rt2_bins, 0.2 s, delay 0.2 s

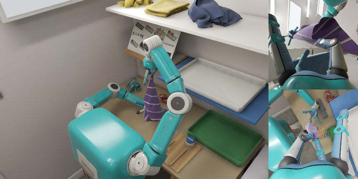R 363 -16 523, 20 29 -93, 34 -92 -22, 0, tips 0 -5 125, 83 0 119, 0 7 128, -76 0 122. L 403 45 222, -48 -59 65, -69 -21 -70, 35, tips 0 24 123, 96 0 108, 0 -24 123, -93 0 111. Base. Camera -340 -722 1153, 51 62 -59, 73 -68 -8

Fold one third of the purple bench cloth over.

0 128 128 128 128 128 128 255 128 128 128 128 128 128 128 128 128 128 128 128 129 126 128 128 130 121 183 128 128 128 128 128 128 128 128 128 128 128 128 128 128 128
